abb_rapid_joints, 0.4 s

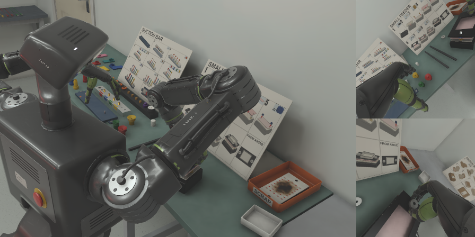R joints 120 10 -116 109 103 -99 163, 397 -85 909, 0 0 -100, 26 -97 0, 22, tips 15 27 124, 24 64 125, 6 64 125, -10 43 56, -22 42 51. L joints 99 91 -80 126 94 -69 12, 380 330 966, 0 0 -100, -90 43 0, 96, tips 15 9 124, 21 -103 125, 4 -102 125, -12 -103 122, -28 -102 104. Torso joints 319. Base. Camera -315 -624 1563, 66 56 -50, 67 -74 5
T_ROB_R: MoveAbsJ [119.8,9.9,-115.8,108.5,102.8,-99.0,163.0], vmax, fine, tool0;
T_ROB_R: g_MoveTo 21.8;
T_ROB_R: Set_thumb [14.5,27.2,124.3];
T_ROB_R: Set_index [23.8,63.9,124.9];
T_ROB_R: Set_middle [5.8,64.0,125.0];
T_ROB_R: Set_ring [-10.5,42.8,55.9];
T_ROB_R: Set_little [-21.9,41.5,51.1];
T_ROB_L: MoveAbsJ [98.5,91.0,-79.8,126.2,93.8,-69.0,11.6], vmax, fine, tool0;
T_ROB_L: g_MoveTo 96.0;
T_ROB_L: Set_thumb [15.0,8.5,124.1];
T_ROB_L: Set_index [20.7,-102.6,125.2];
T_ROB_L: Set_middle [4.0,-102.5,124.9];
T_ROB_L: Set_ring [-12.2,-102.9,121.5];
T_ROB_L: Set_little [-28.0,-101.8,103.7];
Set_torso [319.1];
Set_base [0.0,0.0,0.0];

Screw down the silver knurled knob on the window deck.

T_ROB_R: MoveAbsJ [122.5,22.5,-116.1,128.6,75.6,-83.8,128.1], vmax, fine, tool0;
T_ROB_R: g_MoveTo 33.8;
T_ROB_R: Set_thumb [13.7,21.9,124.4];
T_ROB_R: Set_index [23.7,69.9,124.8];
T_ROB_R: Set_middle [5.8,71.2,125.1];
T_ROB_R: Set_ring [-10.5,41.8,60.0];
T_ROB_R: Set_little [-20.9,39.5,56.1];
T_ROB_L: MoveAbsJ [98.4,91.1,-79.9,126.2,93.7,-68.8,11.5], vmax, fine, tool0;
T_ROB_L: g_MoveTo 95.9;
T_ROB_L: Set_thumb [15.0,8.7,124.4];
T_ROB_L: Set_ring [-12.1,-102.7,121.6];
T_ROB_L: Set_little [-28.1,-102.5,103.6];
Set_torso [320.0];
Set_base [0.1,0.2,0.0];
